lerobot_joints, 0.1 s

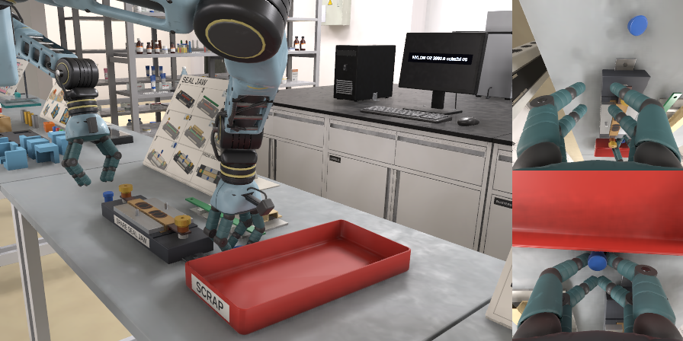R joints 78 48 -118 101 -105 51 59, 412 -195 867, 0 10 -99, -100 0 0, 14, tips 18 -15 131, 19 15 131, -19 6 128, -19 -6 128. L joints 70 64 -107 134 -117 58 73, 297 145 940, 0 -26 -97, 100 0 0, 33, tips 18 25 131, 19 -24 131, -19 -24 131, -19 24 131. Torso joints 831. Base. Camera -53 -843 1232, 60 75 -27, 78 -62 0
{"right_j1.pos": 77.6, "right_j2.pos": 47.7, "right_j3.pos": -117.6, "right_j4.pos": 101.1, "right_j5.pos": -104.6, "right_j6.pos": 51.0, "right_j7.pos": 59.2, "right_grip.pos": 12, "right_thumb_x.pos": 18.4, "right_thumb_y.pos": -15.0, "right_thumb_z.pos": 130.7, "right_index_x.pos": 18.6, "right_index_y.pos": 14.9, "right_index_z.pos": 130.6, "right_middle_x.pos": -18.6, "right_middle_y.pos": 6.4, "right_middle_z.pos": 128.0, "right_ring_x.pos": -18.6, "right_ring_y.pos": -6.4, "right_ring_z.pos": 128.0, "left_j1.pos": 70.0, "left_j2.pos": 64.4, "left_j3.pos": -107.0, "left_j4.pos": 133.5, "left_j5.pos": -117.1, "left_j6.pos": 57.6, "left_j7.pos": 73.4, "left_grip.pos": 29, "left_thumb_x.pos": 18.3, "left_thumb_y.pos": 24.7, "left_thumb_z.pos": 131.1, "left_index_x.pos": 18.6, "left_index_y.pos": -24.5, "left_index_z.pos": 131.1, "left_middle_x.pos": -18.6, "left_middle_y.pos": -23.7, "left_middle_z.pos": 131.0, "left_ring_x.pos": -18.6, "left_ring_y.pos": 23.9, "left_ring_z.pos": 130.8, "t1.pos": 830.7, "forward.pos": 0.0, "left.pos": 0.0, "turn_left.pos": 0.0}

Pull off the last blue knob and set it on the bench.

{"right_j1.pos": 77.5, "right_j2.pos": 47.7, "right_j3.pos": -117.6, "right_j4.pos": 101.0, "right_j5.pos": -104.6, "right_j6.pos": 50.9, "right_j7.pos": 59.5, "right_grip.pos": 11, "right_thumb_x.pos": 18.4, "right_thumb_y.pos": -16.0, "right_thumb_z.pos": 130.7, "right_index_x.pos": 18.6, "right_index_y.pos": 15.9, "right_index_z.pos": 130.6, "right_middle_x.pos": -18.6, "right_middle_y.pos": 7.4, "right_middle_z.pos": 128.0, "right_ring_x.pos": -18.6, "right_ring_y.pos": -7.4, "right_ring_z.pos": 128.0, "left_j1.pos": 69.8, "left_j2.pos": 62.8, "left_j3.pos": -106.7, "left_j4.pos": 133.3, "left_j5.pos": -117.6, "left_j6.pos": 58.0, "left_j7.pos": 74.9, "left_grip.pos": 29, "left_thumb_x.pos": 18.3, "left_thumb_y.pos": 25.3, "left_thumb_z.pos": 131.3, "left_index_x.pos": 18.6, "left_index_y.pos": -25.2, "left_index_z.pos": 131.3, "left_middle_x.pos": -18.6, "left_middle_y.pos": -24.1, "left_middle_z.pos": 131.1, "left_ring_x.pos": -18.6, "left_ring_y.pos": 23.7, "left_ring_z.pos": 131.0, "t1.pos": 830.6, "forward.pos": 0.1, "left.pos": 0.1, "turn_left.pos": 0.0}
